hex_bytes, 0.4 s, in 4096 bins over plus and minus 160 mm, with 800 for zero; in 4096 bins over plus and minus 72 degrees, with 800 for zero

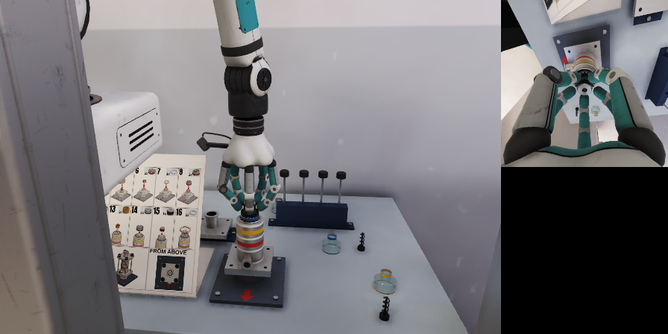R -5 330 709, 0 100 0, 95 0 32, 32, tips 0 -24 146, 22 -7 146, 14 19 146, -14 19 146, -23 -7 147. Base. Camera 520, 0 34 94, 100 1 0

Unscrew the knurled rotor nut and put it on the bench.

7FE7FE8008027FCCE7CC3800800800800800800800800800800800800800800800800800800
